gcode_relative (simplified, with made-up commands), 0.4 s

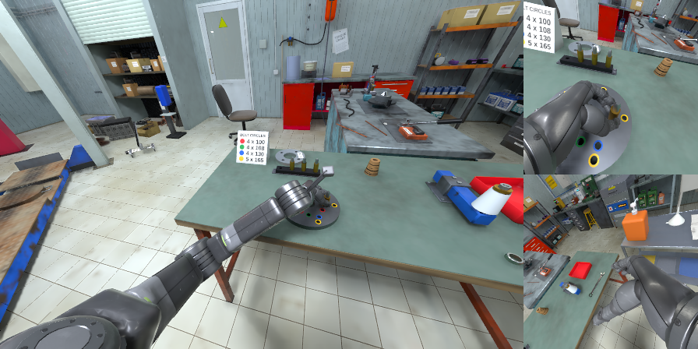R 298 -457 380, 73 41 -54, 39 -91 -15, 96, tips 15 -12 123, 21 106 124, 4 106 125, -13 107 122, -28 104 102. L 609 82 40, 41 -57 -71, -80 -60 3, 16, tips 16 -30 124, 24 -60 126, 7 -61 125, -10 -42 56, -22 -42 51. Base. Head 29 29. Camera 140 42 465, 70 42 -58, 47 -88 -7

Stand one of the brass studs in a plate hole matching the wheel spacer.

T2 G91 G1 X0.3 Y0.3 Z14.7 A0.0 B0.0 C0.0 S26.3
T2 M100 (thumb) 0.1 6.0 0.2
T2 M100 (index) 0.1 -8.1 0.2
T2 M100 (middle) -0.1 -6.0 0.0
T2 M100 (ring) 0.5 0.4 1.4
T2 M100 (little) -0.3 1.0 1.1
